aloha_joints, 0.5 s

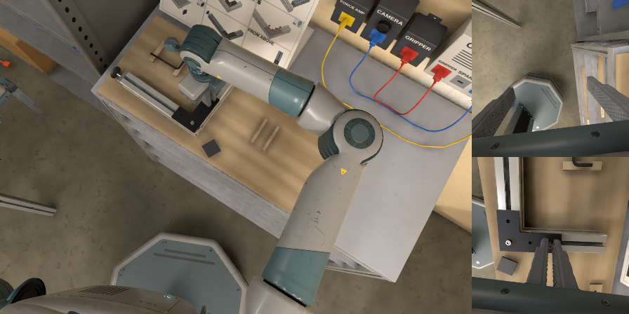R joints 89 23 -84 95 -91 95 -165, 615 -65 922, 0 0 -100, 85 -53 0, 9. L joints 90 64 -62 131 -71 111 -45, 422 332 1040, 0 0 -100, 91 -42 0, 128. Torso joints 639. Base. Camera 240 -182 1867, 24 2 -97, 15 -99 1
[1.573, 1.117, -1.079, 2.280, -1.234, 1.938, -0.783, 1.00, 1.557, 0.399, -1.473, 1.665, -1.582, 1.663, -2.884, 0.07, 0.639, 0.000, 0.000, 0.000]

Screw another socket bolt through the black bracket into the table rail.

[1.573, 1.117, -1.079, 2.280, -1.233, 1.938, -0.783, 1.00, 1.553, 0.399, -1.476, 1.665, -1.587, 1.659, -2.884, 0.00, 0.639, 0.000, 0.000, 0.000]
